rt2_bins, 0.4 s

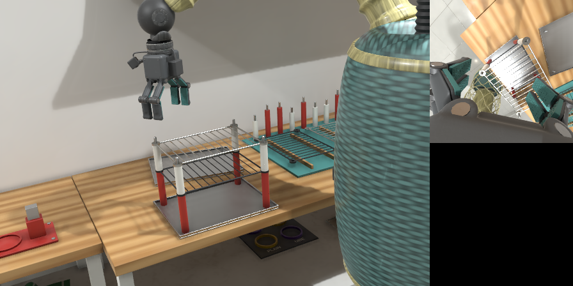R 635 -47 308, 0 0 -100, 0 -100 0, 112. Base. Camera -26 886 651, 46 -81 -36, -88 -47 -8

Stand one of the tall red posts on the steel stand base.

0 128 128 128 128 128 128 0 128 128 82
